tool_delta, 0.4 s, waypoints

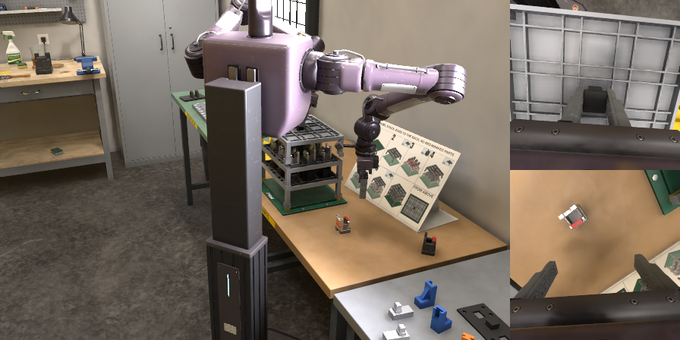R 352 754 1536, -1 100 -1, 17 1 99, 110. L 159 609 1802, -21 98 -7, -34 0 94, 30. Base. Camera 906, -1 41 91, 100 2 0

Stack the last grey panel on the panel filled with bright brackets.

R500500500500500500500 L501502499500500500487 B500500500
